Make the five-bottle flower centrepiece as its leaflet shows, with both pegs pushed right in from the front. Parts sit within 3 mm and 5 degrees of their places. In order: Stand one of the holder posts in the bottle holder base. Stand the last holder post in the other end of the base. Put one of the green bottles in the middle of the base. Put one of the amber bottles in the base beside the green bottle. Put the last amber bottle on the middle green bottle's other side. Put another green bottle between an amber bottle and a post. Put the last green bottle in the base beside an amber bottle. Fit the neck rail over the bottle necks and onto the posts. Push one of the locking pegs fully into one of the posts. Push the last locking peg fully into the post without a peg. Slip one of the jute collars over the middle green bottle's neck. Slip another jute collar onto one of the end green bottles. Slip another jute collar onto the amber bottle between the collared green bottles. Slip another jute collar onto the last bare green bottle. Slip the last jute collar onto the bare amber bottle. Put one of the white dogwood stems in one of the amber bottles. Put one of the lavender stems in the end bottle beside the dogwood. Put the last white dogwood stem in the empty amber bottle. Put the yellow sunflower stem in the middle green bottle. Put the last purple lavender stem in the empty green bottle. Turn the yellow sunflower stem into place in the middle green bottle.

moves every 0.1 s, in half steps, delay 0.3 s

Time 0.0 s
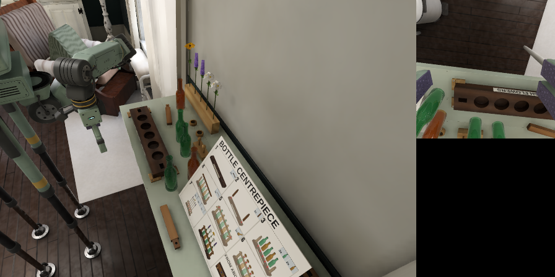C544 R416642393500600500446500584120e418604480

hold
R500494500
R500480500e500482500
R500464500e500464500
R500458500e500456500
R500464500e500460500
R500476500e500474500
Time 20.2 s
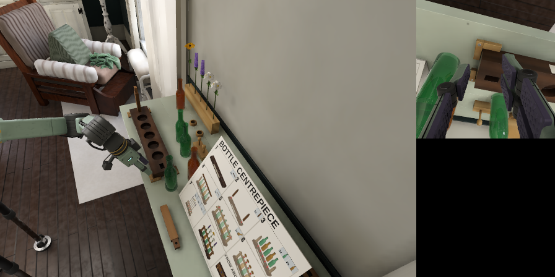C544 R451674390538590519440509580039e375666435

R552508411471424514500e554414435
R554508409475426514500e549418423
R556506407479428513500e546440401
R558506407483434513500e540462380
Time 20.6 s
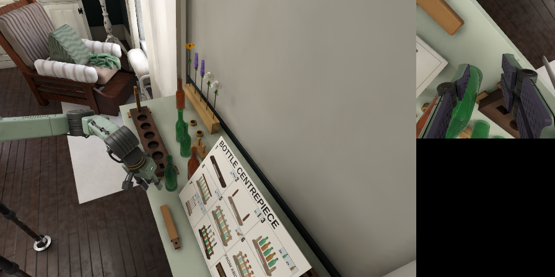C544 R462676370519598511405516527039e388652423

R551514417487448511500e530476382
R542520431491460509500
R527528458496474504500
R513530479498486502500
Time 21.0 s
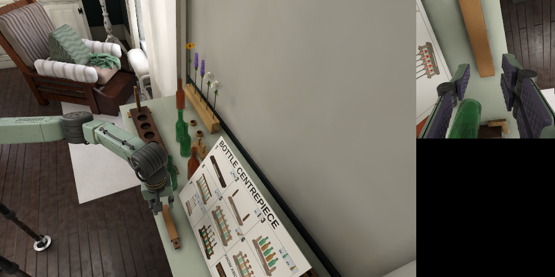C544 R473677351504600503403505476039e398639402

R508524497500494500500
hold
R500502500500500498500
R500500502
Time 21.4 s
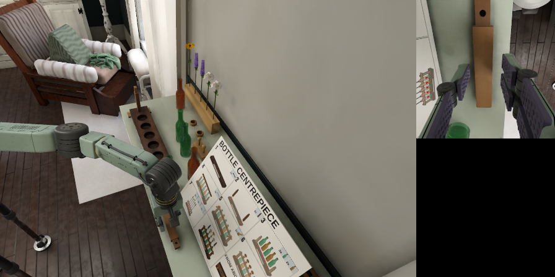C544 R478682343499600500408500460039e400637385

hold
hold
hold
R502512500
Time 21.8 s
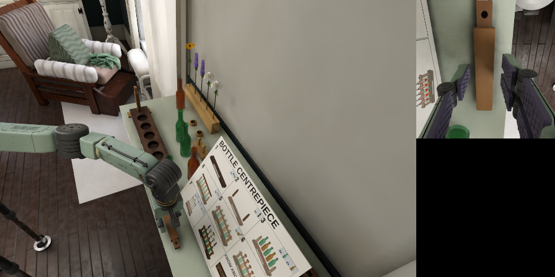C544 R478683342500600500409500459039e400637385

R502524500
R502530500
R502524500500500500479
R500516500
R500508500
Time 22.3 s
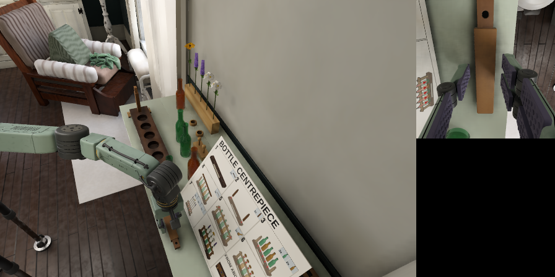C544 R479685342500600500409500459039e400639385

hold
hold
hold
R498482504502512496500
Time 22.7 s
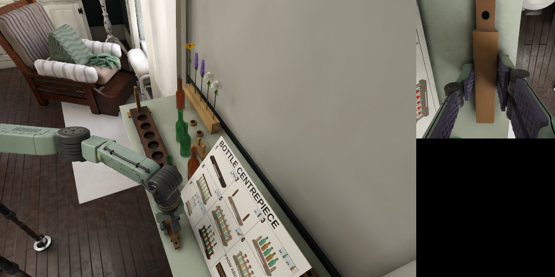C544 R479689342500600500409500459026e400640385

R495464508505528492490
R491456517509548487500e497486552
R486464525513564483500e491488572
R482472529519574483500e487494573
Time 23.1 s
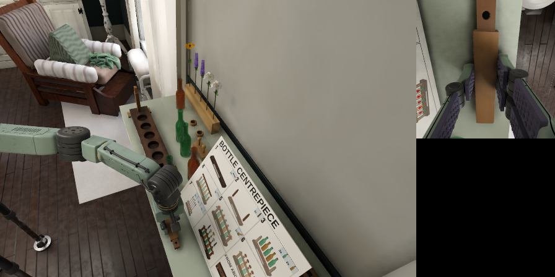C544 R479688343501600501408501462025e400640386

R482476529521576485500e488494563
R484480527525576486500
R486484527527572486500
R486486525533572488500
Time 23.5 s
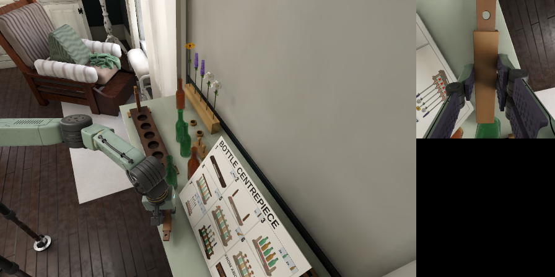C544 R476680347515599507401514505025e398638399

R486486525535572490500e485474547
R486486523539570490500
R487486523541568493500
R487486521542566495500
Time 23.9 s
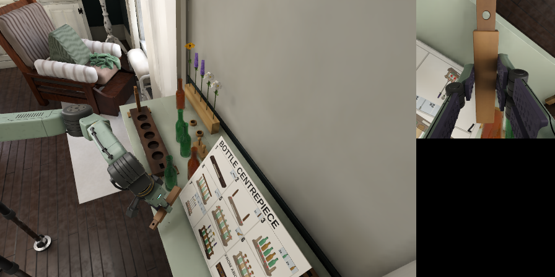C544 R473676353531594515421517559025e395637411

R487488523546566495500e482462535
R486488523548562495500e482456531
R486488523550560497500e482458527
R489488521554558499500e483458523
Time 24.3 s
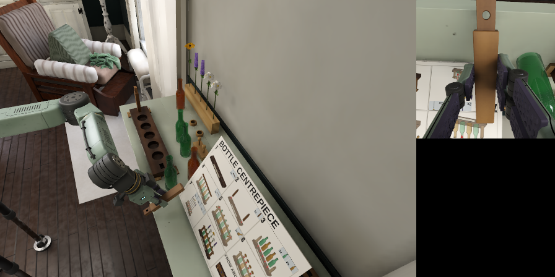C544 R470674358546586522461498592025e392631419

R489488521556556500500e483452517
R487488521560554500500e483446511
R487488521562552502500e484444505
R487488521564548504500e484444501
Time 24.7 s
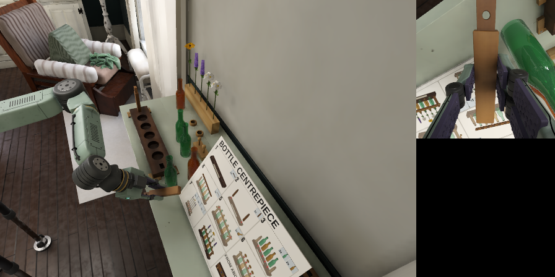C544 R467671363560575528503463593025e388622425

R489486521564546504500e484450501
R488486523566542504500e490476503
R486486523570540504500e493500512
R487488521572538505500e493500512
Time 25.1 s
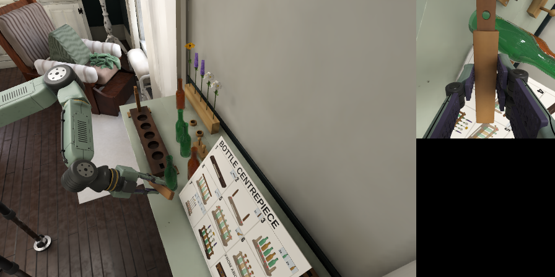C544 R465669367570563533531431565025e385610427

R485488523574536505500e494492504
R485486523576530507500e494492508
R484486525576526507500e495500508
R484486525576524507500e496494502
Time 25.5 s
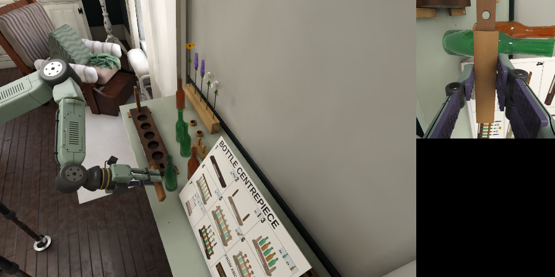C544 R462666372580546537548412506025e382607429

R484484527578522507500e494490502
R484482529580516509500e496496504
R482484531578512509500e493500512
R482484535578510509500e491508517
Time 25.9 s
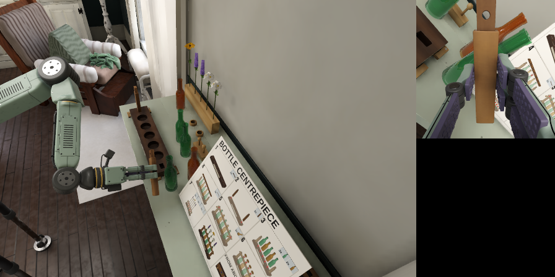C544 R459663376586531540548424456025e381606430

R481482541576508509500e485506523
R483480551558504506500e471506540
R486482559538500504500e461510552
R503494554518500501500e465526550
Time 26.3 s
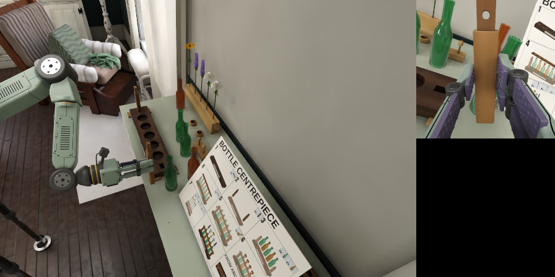C544 R455659384590510542543471415025e379605432

R523506544e475536541
R540524533e493536522
R545536525500500500500
R531538514
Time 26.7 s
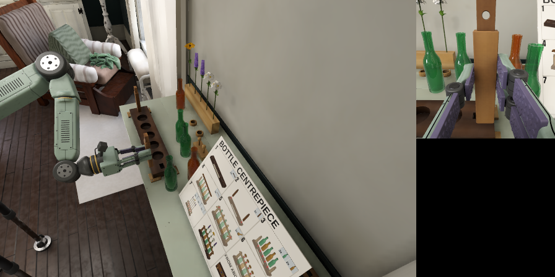C544 R452656395591501542542500409025e372608442

R514534505
R504520500
hold
hold
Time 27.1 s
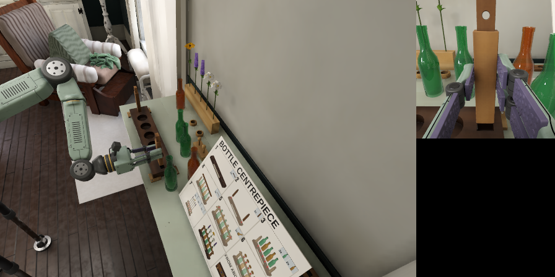C544 R460662400591500542542500409025e373615444

hold
hold
R500502500
R500504502
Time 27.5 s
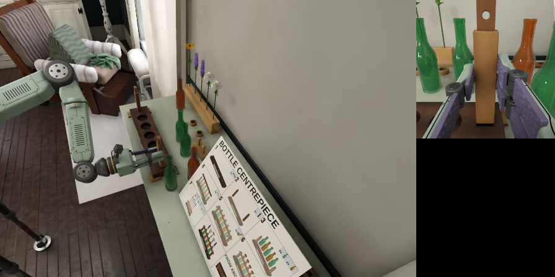C544 R461665400591500542542500409025e373617444

R500508502
R500510500
R500512498
R500512498
R500512500
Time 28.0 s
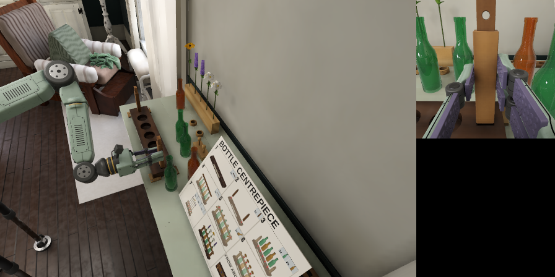C544 R461666401591500542542500409025e373617444

R500512500
R498512500
R500512500500500500517
R500510500
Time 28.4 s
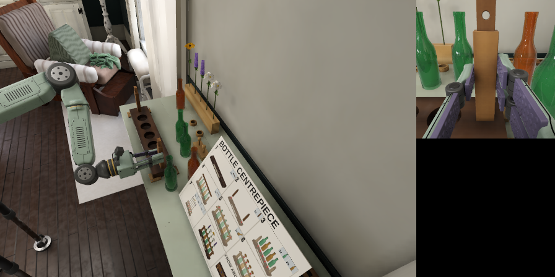C544 R461668400591500542542500409025e374619444

R500506500
hold
hold
hold
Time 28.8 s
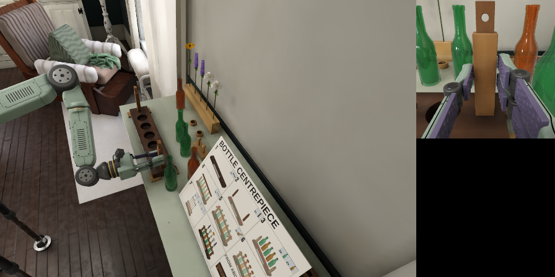C544 R461671400591500542542500409032e375621443

R482500493
R465498486498500502500
R456490491490500507500
R458478503479500515500
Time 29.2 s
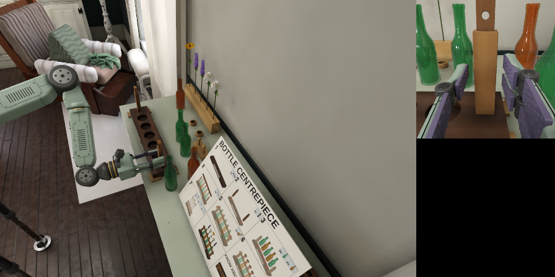C544 R461671400591500542542500409042e375621443

R463466520469496522500
R466456530458494529500e419450551
R470456532454492533500
R474458532454492533500
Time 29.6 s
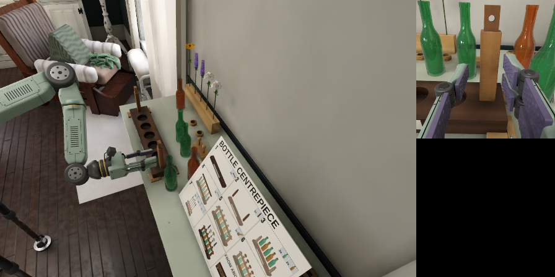C544 R454670399591505542542497409042e370619447

R478464531456488533500
R480464531456486533500
R480466527458484533500
R478466527460482536500
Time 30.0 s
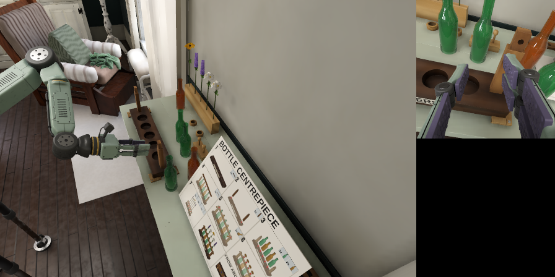C544 R446660405583541539550478416042e353610457

R478466527462478538500
R478466527462476538500
R478464529463476540500
R478464529467476540500e513484489
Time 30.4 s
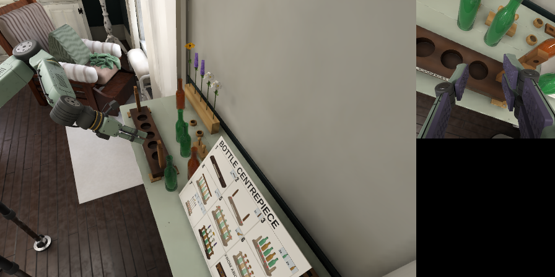C544 R442652411565570530566469431042e343607461

R476462529469474540500
R474458530471472540500
R474454534475472541500
R474454536481476539500
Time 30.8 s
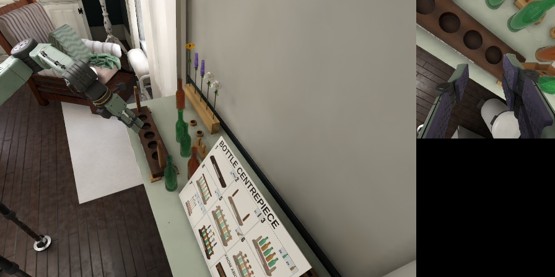C544 R438645417541589519582472450042e343605461

R478462529486482529500
R485474521493488518500e509482489
R493486512
R498494504500498504500
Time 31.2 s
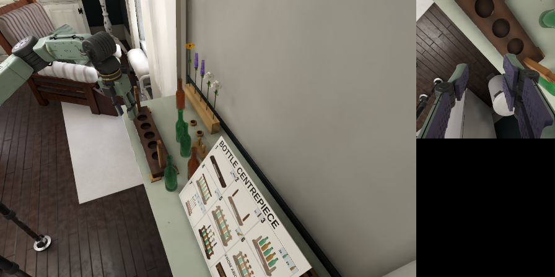C544 R431635424508600503596493473042e348602457

hold
hold
hold
hold
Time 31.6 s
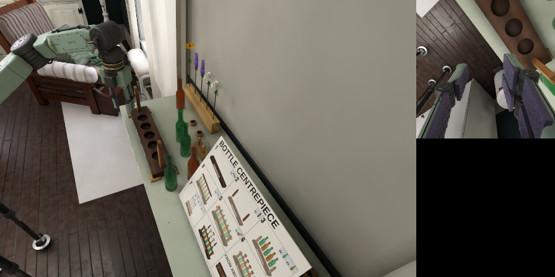C544 R429631427500600500598500478042e349600456

B504500499
B514499495
B527498490
R504504502500500500500 B541497485
B552496481
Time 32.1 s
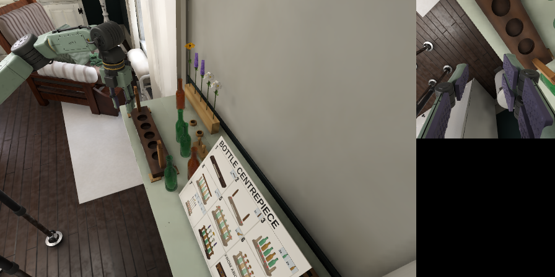C544 R430631427500600500598500478042e350600456

B559495479
B562494478
B561494478
B557495479
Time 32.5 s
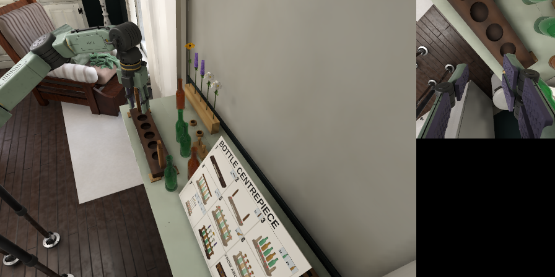C544 R446631428501600500597499474042e367600460

B547496483
B536497487
B522499492
hold
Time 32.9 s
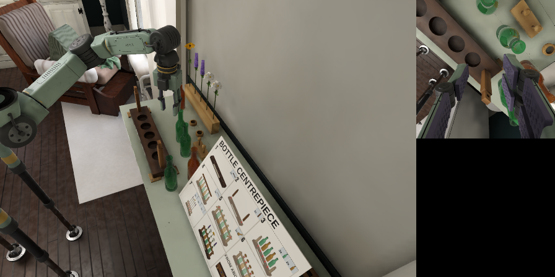C544 R475632427500600500595500468042e397600464

hold
hold
hold
hold
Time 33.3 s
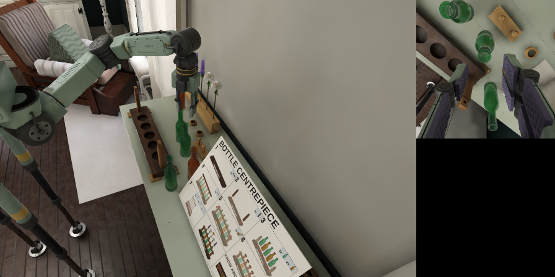C544 R486632426500600500594500466042e410600465

hold
R500502500
R502516500
R502530498
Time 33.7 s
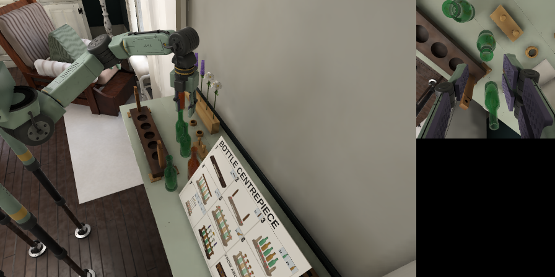C544 R485631426500600500594500466042e409600465

R502542498
R502544498
R502536500
R500526500e498506504
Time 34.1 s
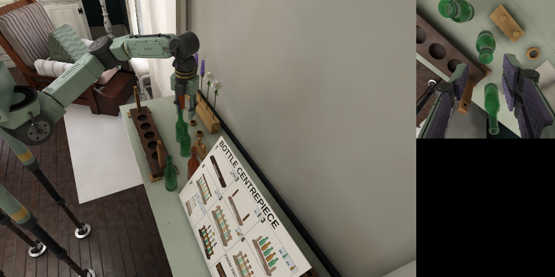C544 R486634426500600500594500466042e409601466

R500514500
R500504500
hold
hold
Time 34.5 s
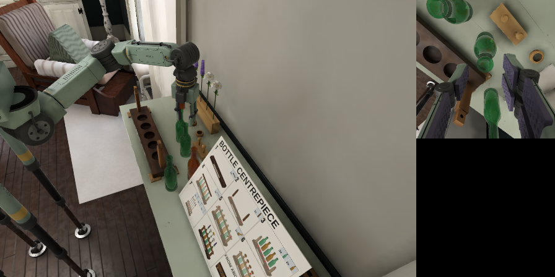C544 R486643426500600500594500466042e409605468

hold
hold
R498500498
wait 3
R500518502
R500538504
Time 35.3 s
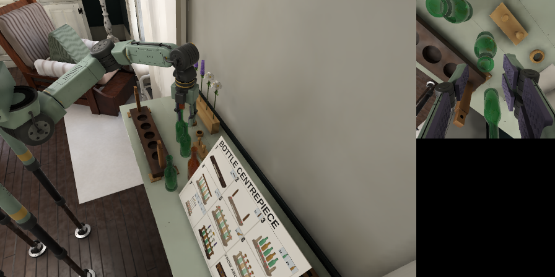C544 R486643426500600500594500466042e409605468

R500546504
R500540502
R498530500
R500524500500500500471e500506502
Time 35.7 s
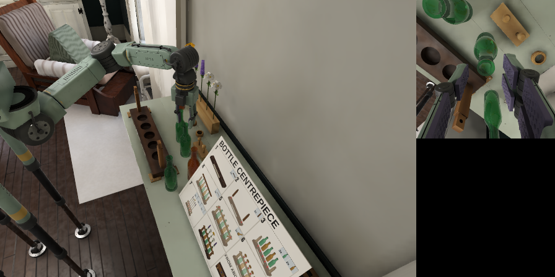C544 R486646426500600500594500466042e409607469

R500512500
R500506500
hold
hold
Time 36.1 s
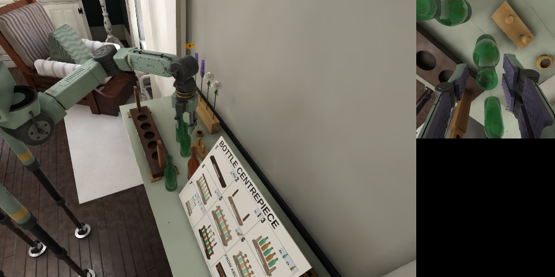C544 R486653426500600500594500466042e409611470

hold
hold
hold
R498480502500496500490
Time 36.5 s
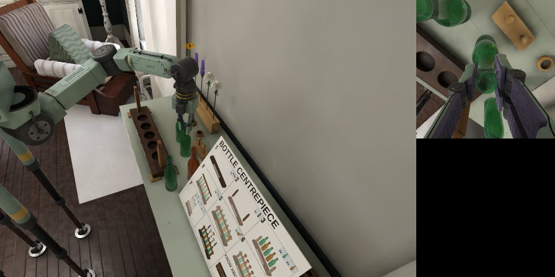C544 R486654426500600500594500466021e409611470

R496460502500490500500
R488452505500482500500
R478456507500474500500e480470501
R463462517500462500500e465468510
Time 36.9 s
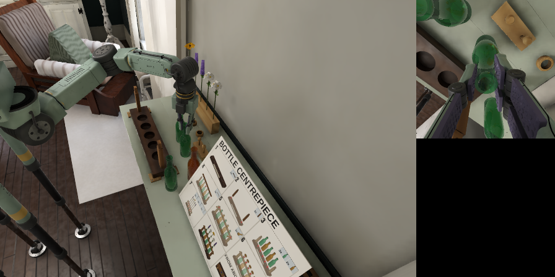C544 R486654426500600500594500466021e408611470

R449466521500450500500e451470517
R436474528500434500500e435472522
R426482533500420502500e421472523
R420488535500414502500e411470522
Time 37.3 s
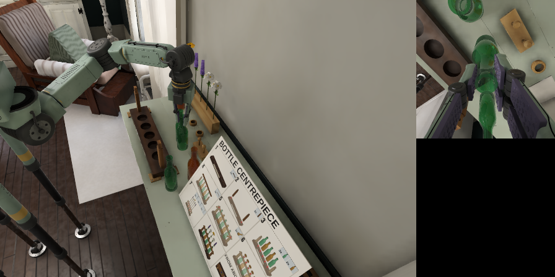C544 R481644428500600500599500485021e404605471

R418492536500412502500e407470518
R418494536498414502500e403472513
R414496538498414500500
R420502535500430500500e415508516
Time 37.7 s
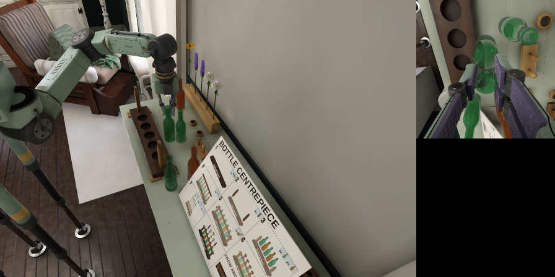C544 R466640435500600501592499539021e388599476

R436512528500450502500e437522516
R459522519500470502500e461522513
R481526509500484502500e480512505
R496516502
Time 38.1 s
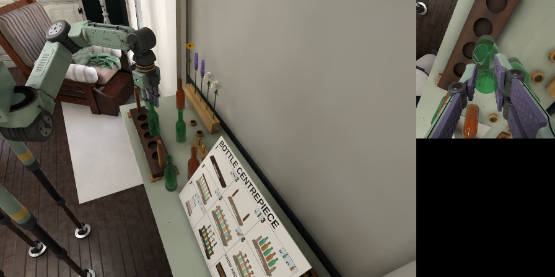C544 R449639442501600500555499583021e368596479

R500506500
R500500500
hold
hold
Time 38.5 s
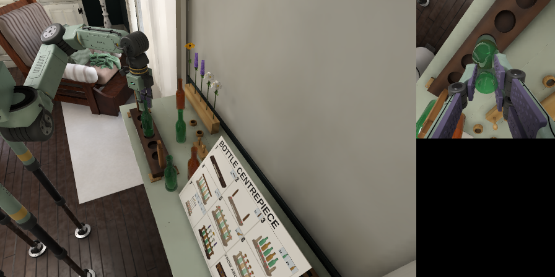C544 R443644445500600500542500591021e362599480

hold
R500502500
R500506500
R500510502
R500510502
R500510502
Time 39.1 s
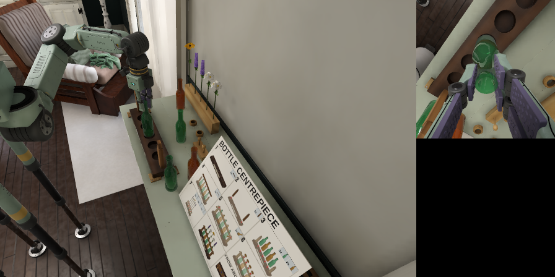C544 R443644445500600500542500591021e362599480

R500510500
R500512500
R500512500
R500510500
